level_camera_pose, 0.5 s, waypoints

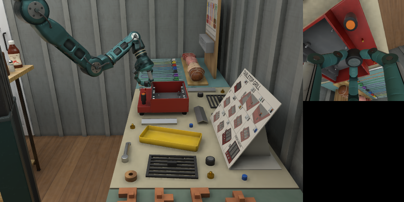R -38 468 1361, 11 97 23, -52 -14 84, 29, tips 0 -22 151, 20 12 151, -20 12 151. Base. Camera 627, -1 39 92, 100 3 0
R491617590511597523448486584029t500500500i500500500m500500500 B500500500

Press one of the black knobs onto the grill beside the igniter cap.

R486631597506598520452485586014t500523488i471484482m529482480 B500500499
